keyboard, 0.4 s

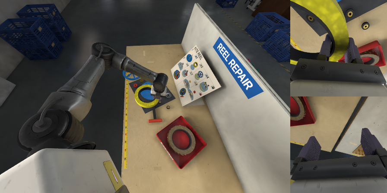R 398 381 -190, 0 100 0, 61 0 -79, 94. L 87 601 337, 0 100 -1, 98 0 -20, 32. Head 52 60. Camera 742, 0 87 49, 100 0 0

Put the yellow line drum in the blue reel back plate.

L> d23 r6 w83 e16 x32
